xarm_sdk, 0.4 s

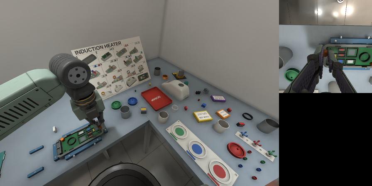R 495 57 89, -1 0 -100, -27 96 0, 9. Base. Camera 234 -27 467, 69 -24 -68, -32 -95 0
arm.set_servo_cartesian([495.1, 56.6, 88.6, -179.9, -0.5, -164.4])
arm.set_gripper_position(62)
base.move(0.0, 0.0, 0.0)

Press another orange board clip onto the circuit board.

arm.set_servo_cartesian([498.4, 72.4, 60.7, -180.1, -0.1, -164.6])
arm.set_gripper_position(0)
base.move(-0.1, -0.1, 0.0)
